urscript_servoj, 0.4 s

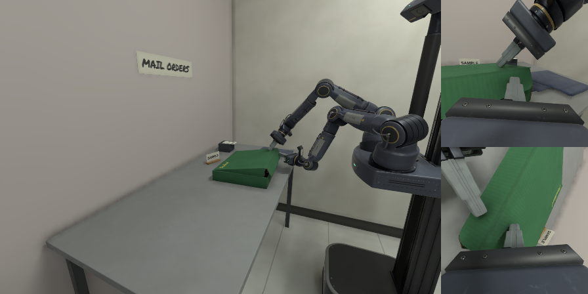R joints -17 65 -43 81 -92 -46 -26, 651 -147 128, 46 48 -75, 51 54 67, 0. L joints -52 103 -34 85 22 -77 15, 577 -146 98, 87 -50 5, -50 -87 -2, 0. Torso joints 585. Base. Camera 348 1212 520, 44 -86 -27, -89 -45 -2
servoj([-0.2986, 1.1262, -0.7493, 1.4213, -1.6054, -0.7999, -0.4605]) # right
rq_move(255) # right
servoj([-0.9003, 1.7895, -0.5848, 1.4810, 0.3778, -1.3450, 0.2631]) # left
rq_move(255) # left
set_torso([0.585])
set_base([0.000, 0.000, 0.0000])

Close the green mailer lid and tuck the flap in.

servoj([-0.7636, 1.7162, -0.4295, 1.4782, 0.2415, -1.3918, 0.1027]) # left
rq_move(245) # left
set_base([0.000, 0.000, 0.0001])
